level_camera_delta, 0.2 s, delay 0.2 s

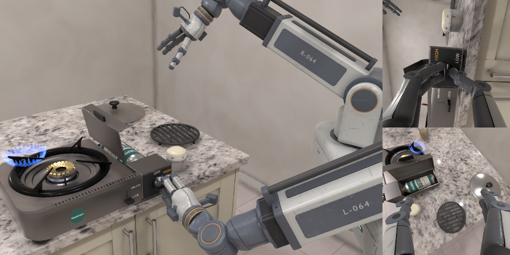R -68 228 1077, -66 74 -8, -26 -13 96, 126, tips 0 -75 146, 12 74 147, -12 74 147. L -59 490 745, -50 6 86, 5 100 -4, 7, tips 0 13 145, 12 -10 146, -12 -11 145. Camera 1457, 1 40 92, 100 -2 0

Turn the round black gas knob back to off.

R500500500 L501499500520497471493t500490496i500505498m500505499
